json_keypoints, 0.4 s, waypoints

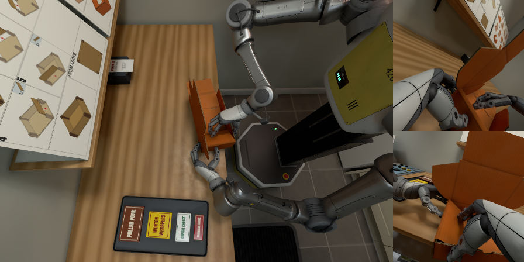R 499 55 70, 8 34 -94, 100 -6 6, 86, tips 11 5 137, 24 105 137, 6 109 136, -12 107 132. L 575 114 67, -29 -90 -32, -96 26 12, 58, tips 13 -16 134, 24 -90 136, 7 -90 135, -12 -95 131. Base. Camera 654 307 814, -4 -34 -94, -100 5 3
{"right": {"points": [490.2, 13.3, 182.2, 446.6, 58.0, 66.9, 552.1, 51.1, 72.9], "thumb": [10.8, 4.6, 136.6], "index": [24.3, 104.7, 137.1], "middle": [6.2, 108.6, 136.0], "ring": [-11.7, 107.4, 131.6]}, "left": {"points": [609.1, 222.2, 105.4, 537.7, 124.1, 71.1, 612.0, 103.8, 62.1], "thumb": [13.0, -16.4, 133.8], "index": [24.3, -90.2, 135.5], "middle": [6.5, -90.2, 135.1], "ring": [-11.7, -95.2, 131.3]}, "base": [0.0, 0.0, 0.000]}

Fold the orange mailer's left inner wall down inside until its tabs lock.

{"right": {"points": [506.1, 21.6, 179.5, 445.0, 52.7, 66.8, 554.2, 54.1, 61.2], "thumb": [9.1, 1.6, 134.9], "index": [24.5, 106.6, 136.4], "middle": [6.1, 108.8, 136.1], "ring": [-11.8, 107.1, 131.6]}, "left": {"points": [608.5, 221.9, 105.1, 537.8, 123.5, 70.9, 610.9, 103.6, 62.0], "thumb": [13.0, -15.4, 133.8], "index": [24.0, -87.8, 135.3], "middle": [6.6, -88.8, 135.0], "ring": [-11.7, -95.5, 131.3]}, "base": [0.1, 0.1, 0.000]}
